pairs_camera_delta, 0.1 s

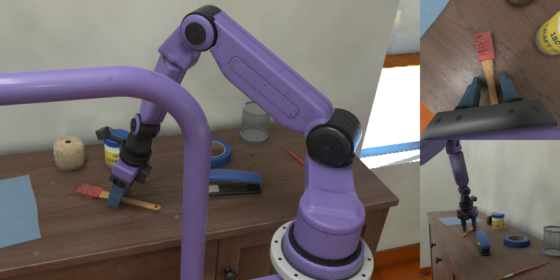R -214 129 1157, -36 74 57, 28 -50 82, 43. Camera 754, 5 -84 -53

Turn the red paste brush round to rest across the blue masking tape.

position x=+0 y=+0 z=+0 grip=-40
